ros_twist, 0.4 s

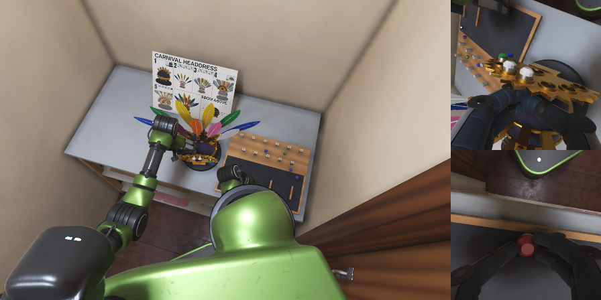R 319 -356 830, 2 5 -100, 41 91 5, 19, tips 0 -18 145, 12 18 146, -12 17 147. L 531 -211 966, -20 -54 -82, 25 78 -57, 0, tips 0 3 140, 12 -1 145, -12 -1 145. Base. Camera 33 -152 2022, 39 -17 -91, -39 -92 0

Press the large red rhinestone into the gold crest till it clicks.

right_twist: {linear: {x: 0.000, y: -0.001, z: 0.025}, angular: {x: 0.00, y: 0.00, z: 0.00}}
right_gripper: {position: 0.004}
right_thumb: {thumb_x: 0.000, thumb_y: 0.000, thumb_z: 0.000}
right_index: {index_x: 0.000, index_y: 0.000, index_z: 0.000}
right_middle: {middle_x: 0.000, middle_y: 0.000, middle_z: 0.000}
left_twist: {linear: {x: 0.001, y: -0.033, z: -0.025}, angular: {x: 0.00, y: 0.00, z: 0.00}}
left_gripper: {position: 0.000}
left_thumb: {thumb_x: 0.000, thumb_y: -0.014, thumb_z: -0.007}
left_index: {index_x: 0.000, index_y: 0.013, index_z: -0.006}
left_middle: {middle_x: 0.000, middle_y: 0.013, middle_z: -0.006}
cmd_vel: {linear: {x: 0.000, y: 0.000}, angular: {z: 0.000}}
